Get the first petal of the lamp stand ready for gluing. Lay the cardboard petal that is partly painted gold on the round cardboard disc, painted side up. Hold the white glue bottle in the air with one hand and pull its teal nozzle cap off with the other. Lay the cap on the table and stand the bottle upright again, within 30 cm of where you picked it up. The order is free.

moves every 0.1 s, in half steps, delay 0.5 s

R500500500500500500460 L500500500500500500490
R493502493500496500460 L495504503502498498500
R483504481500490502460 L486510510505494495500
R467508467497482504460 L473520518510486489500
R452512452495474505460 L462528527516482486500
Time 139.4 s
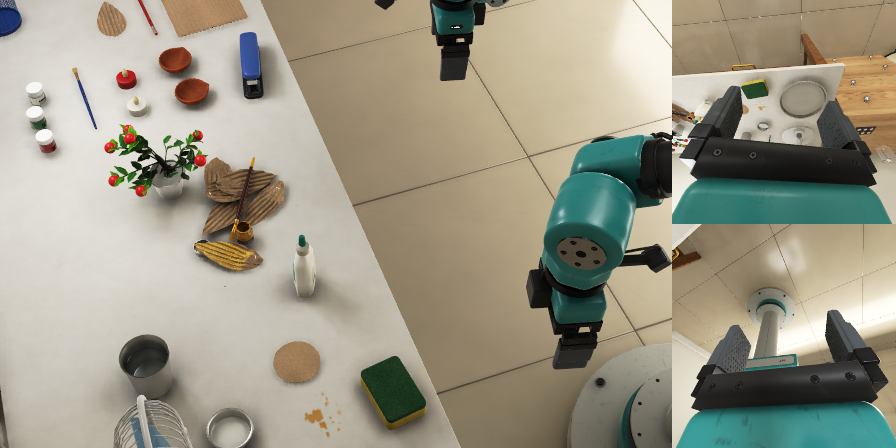C553 R538768534501600500494500600094 L562759405501600500507500400094

R444516443495470505465 L453534531518478485500
R439514436497466506500 L448538535519476483500
R435514434497464508500 L446540536521476481500
R437516436495466507500 L448536535521476481500
R437516436495466507500 L448536537521474481500
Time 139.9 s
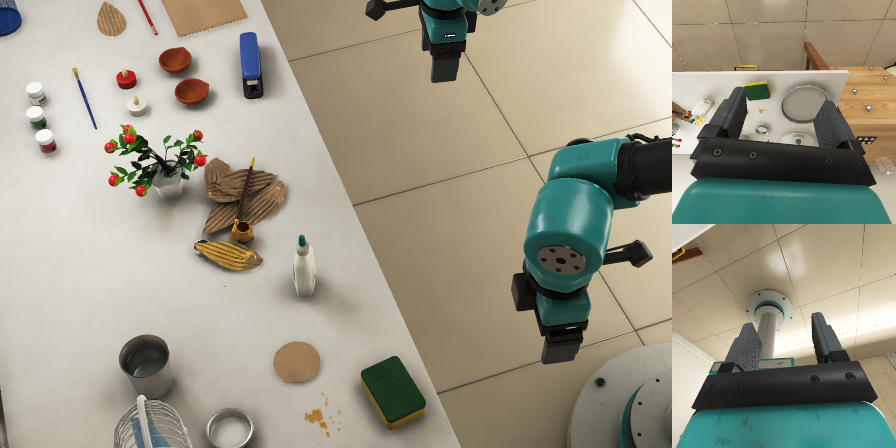C553 R531770527498600499480501598054 L557763409507599508516507401084

R439516434495466507500 L448536537521474481500
R437516434495466505500 L446538536521476481500
R437516436495464505500 L446538536521476483500
R439514436495464507500 L448536535521476483500
R439516434495466507500 L446534534521476483500
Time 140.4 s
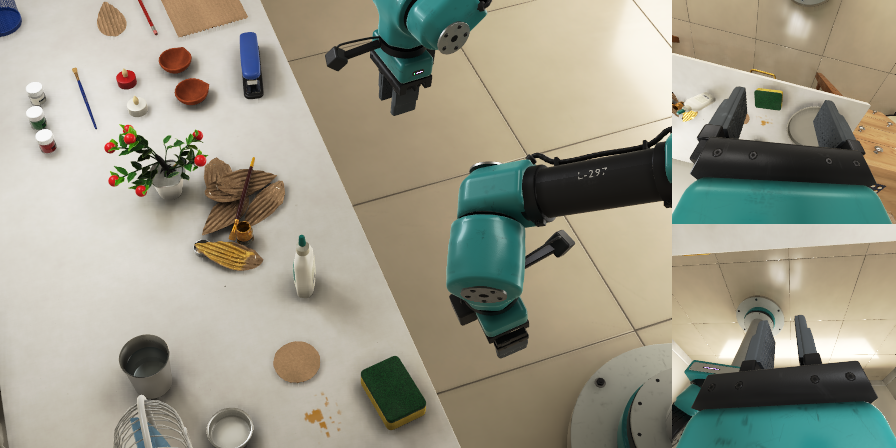C553 R515774509494600493450503587028 L543773419520593529541519411084

R437516434495466507500 L446536536521474481500
R437516436495466507500 L446536534521474481500
R438516438495468507500 L444536534521476483500
R444516439495468505500 L444534536521476483500
R455510451497474506500 L444534536521474481500
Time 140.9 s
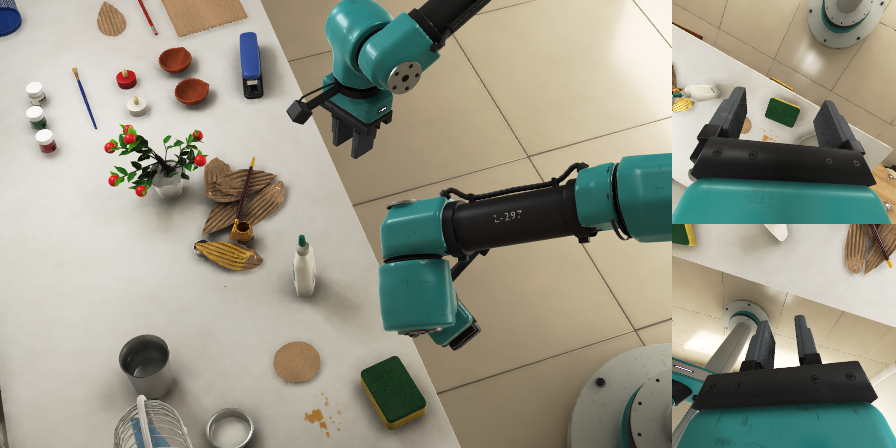C553 R498778491492599486424503565028 L528784429526581552564526428084

R470508469497484504500 L444534534521474481500
R482504483497492504500 L442536534521474481500
R493502495500496502500 L444534534521474483500
L442536536521474483500
R500502500 L442536536521474481500
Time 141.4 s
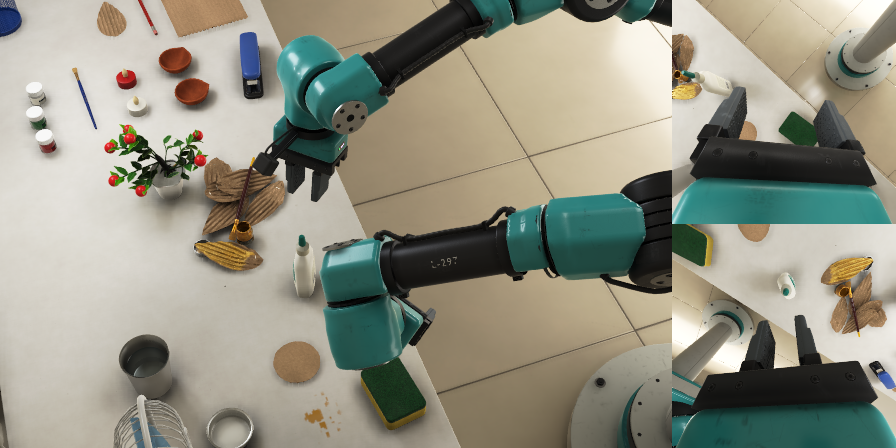C553 R483782474492598480408501540028 L513793438524565572583524450084

L442536534521474481500
L443534532521474483500
L445534532521476483500
L447532531519476483500
L456526524514480486500
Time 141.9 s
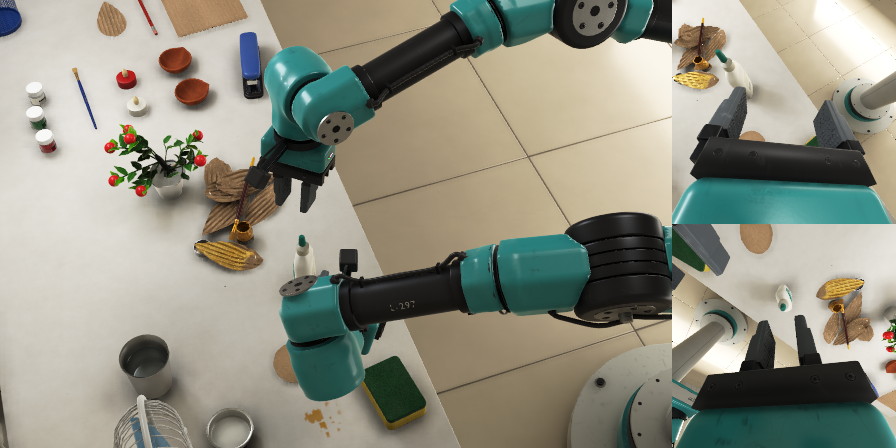C553 R480783472492597479407500535028 L497803448515545588596515476084

L469516516511486492500
L483508508507492497500
L493504503502496498500
hold
hold
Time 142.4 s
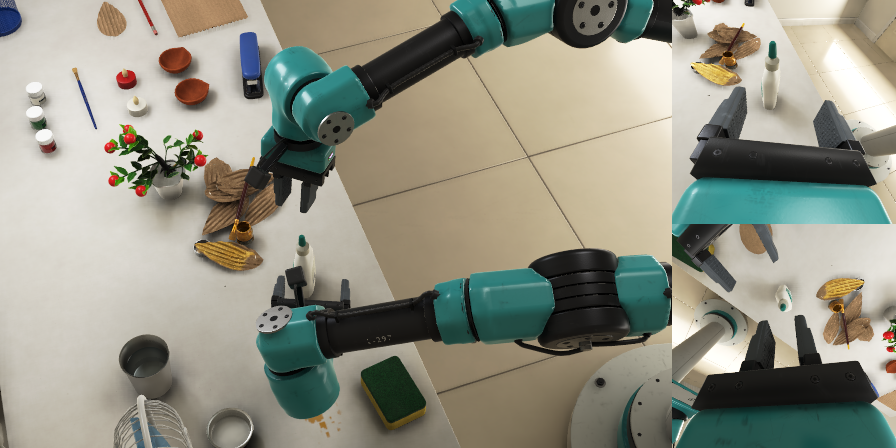C553 R480783472492597479407500536028 L483811456501529596600502498084

hold
R503500492 L500508512500500500479
R506502487 L500518528
R506502489 L500530542
L499532548
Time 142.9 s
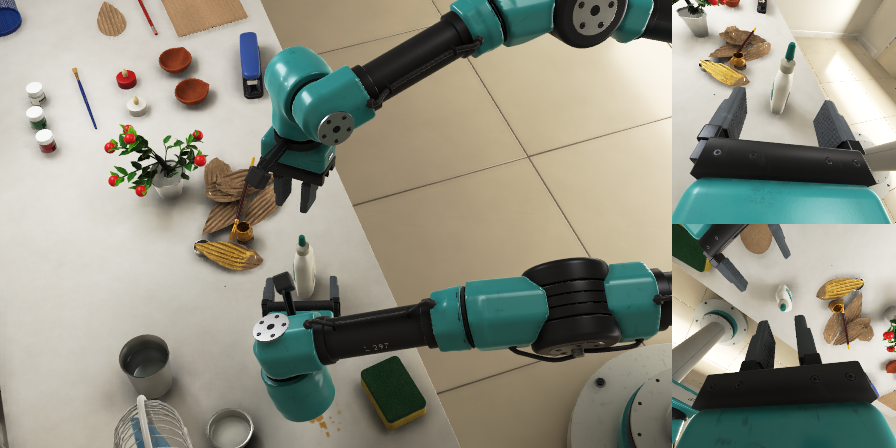C553 R480783472492597479407500536028 L481813457498526597600500502084

L501528551
L499518544
L500512540
L500512540
L499510536
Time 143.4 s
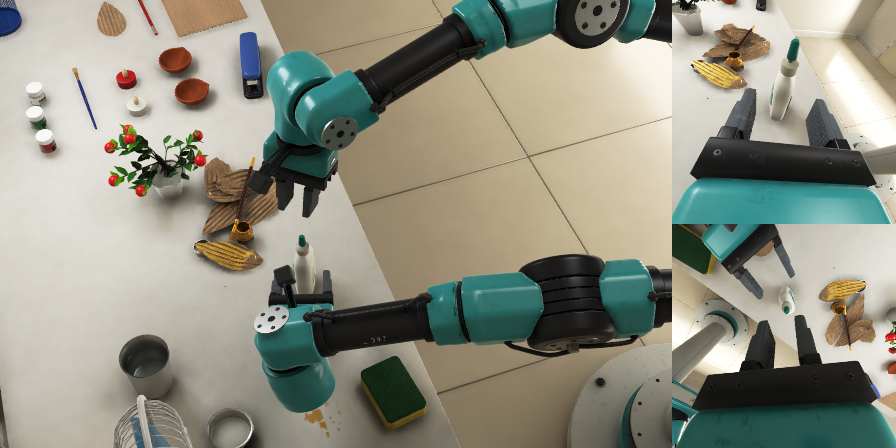C553 R481783470492597479407500536028 L481818465498526597600500502063

L500508528
L500504516
hold
hold
hold
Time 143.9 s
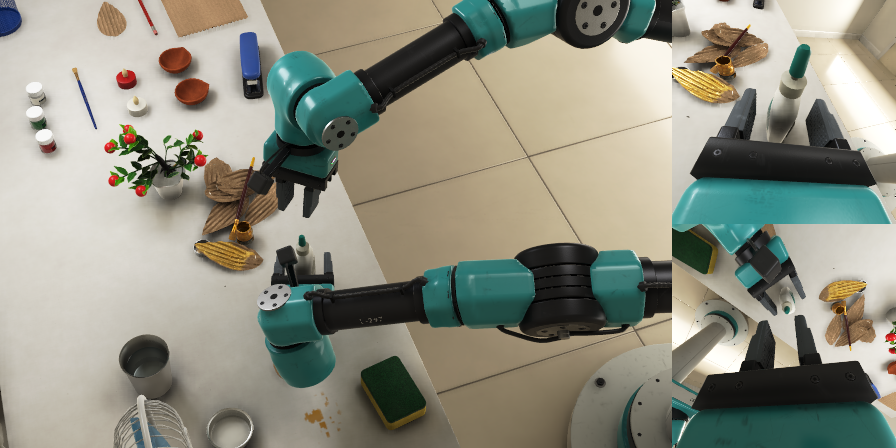C553 R481783470492597479407500536028 L481822477498526597600500502063

L500500500500500500497
hold
L500500500500500500497
hold
L500500500500500500497
hold
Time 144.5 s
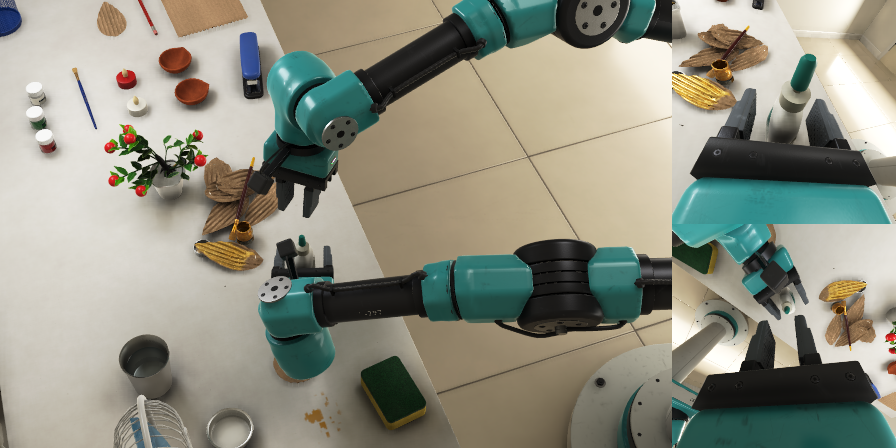C553 R481783470492597479407500536028 L481823479498526597600500502060

L500500500500500500497
hold
L500500500500500500497
hold
L500500500500500500497
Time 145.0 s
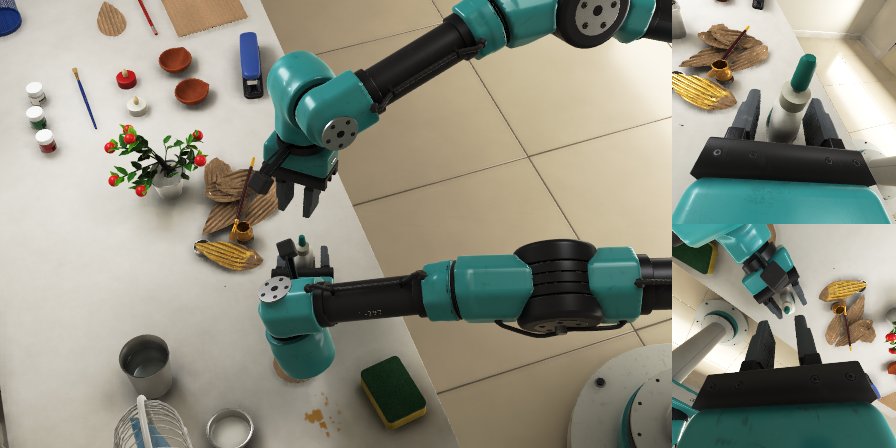C553 R481783470492597479407500536028 L481823479498526597600500502054

hold
L500500500500500500497
hold
L500500500500500500497
hold
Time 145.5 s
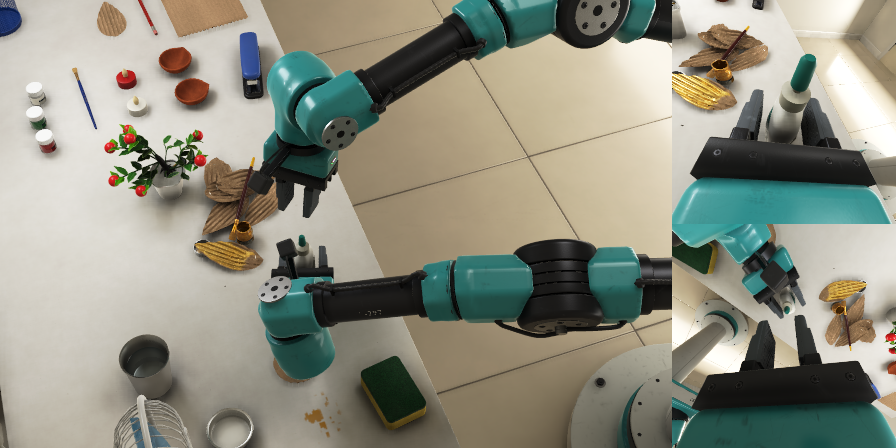C553 R481783470492597479407500536028 L481823479498526597600500502045

L500500500500500500497
hold
L500500500500500500497
hold
L500500500500500500497
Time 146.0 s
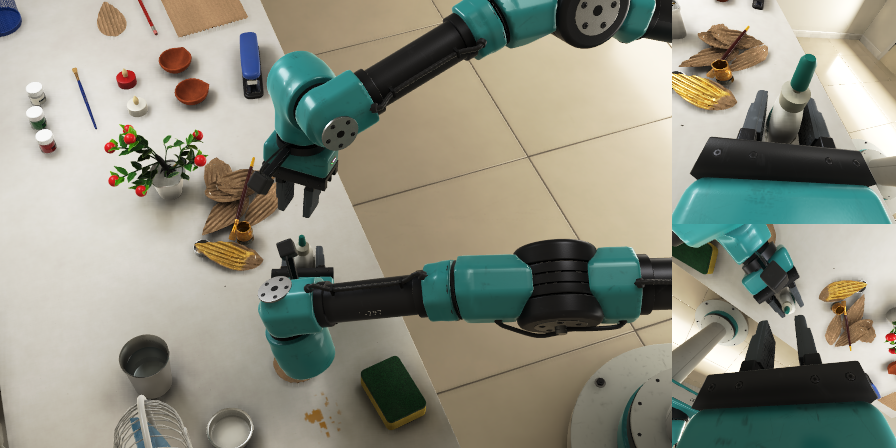C553 R481783470492597479407500536028 L481823479498526597600500502039

hold
L500502500500500500497
hold
L500492500500500500497
L500478500
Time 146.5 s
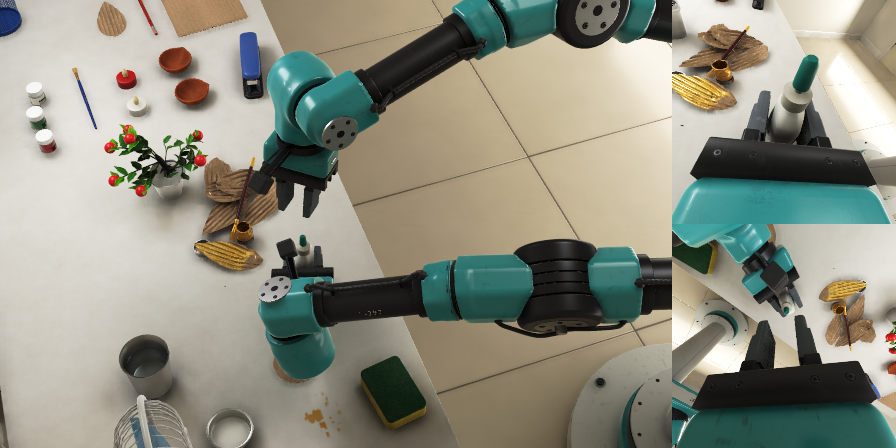C553 R481783470492597479407500536028 L481823479498526597600500502032

L500458500
L500442500
L500440500
L500452500
L500472500
L500488500
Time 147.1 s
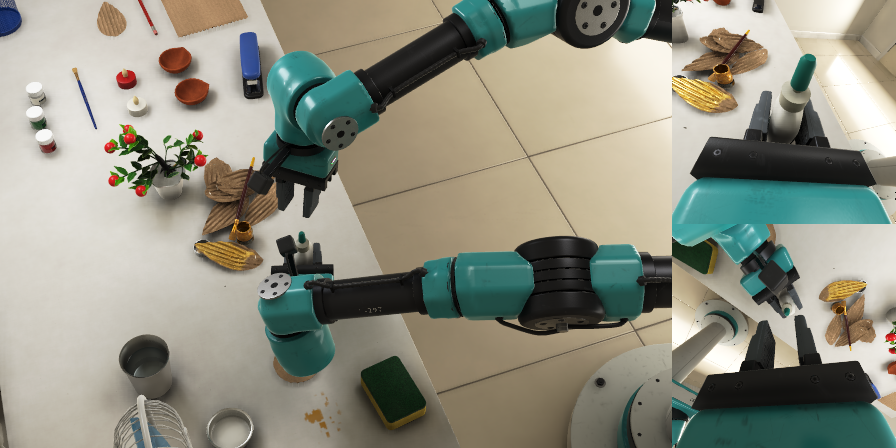C553 R481783470492597479407500536028 L481818479498526597600500502030

hold
hold
hold
hold
R500516502
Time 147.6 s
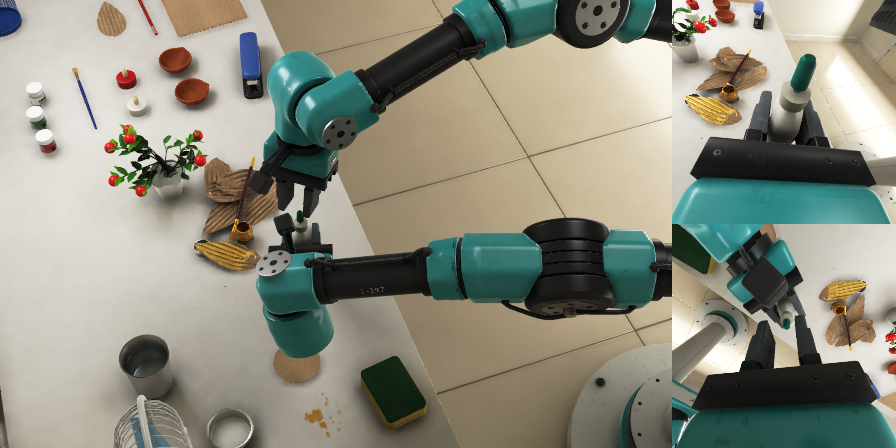C553 R481783470492597479407500536028 L481808479498526597600500502030

R499532504
R500538502
R500532500
R500520500
R500506502
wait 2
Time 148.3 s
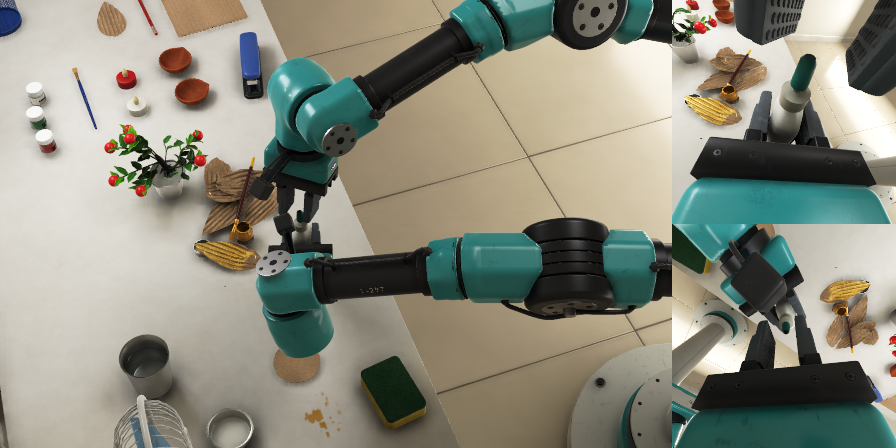C553 R481788471492597479407500536028 L481808479498526597600500502030

R500500500500500500472
hold
hold
hold
hold
hold
